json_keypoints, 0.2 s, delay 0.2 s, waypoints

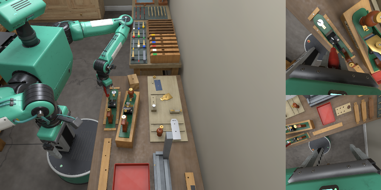R 376 -439 523, 0 0 -100, 0 -100 0, 110. L 336 92 185, -1 -2 -100, 74 -67 1, 27. Base. Camera 687 -718 1116, -9 65 -76, 99 12 -1
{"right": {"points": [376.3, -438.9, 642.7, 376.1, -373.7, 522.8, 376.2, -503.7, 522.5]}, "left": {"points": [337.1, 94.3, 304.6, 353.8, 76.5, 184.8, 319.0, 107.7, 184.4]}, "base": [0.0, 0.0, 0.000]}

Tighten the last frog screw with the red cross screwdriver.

{"right": {"points": [376.5, -438.7, 642.5, 376.4, -373.6, 522.5, 376.5, -503.6, 522.4]}, "left": {"points": [336.8, 94.5, 304.7, 343.7, 85.2, 184.8, 329.0, 98.8, 184.6]}, "base": [0.2, -0.5, 0.000]}
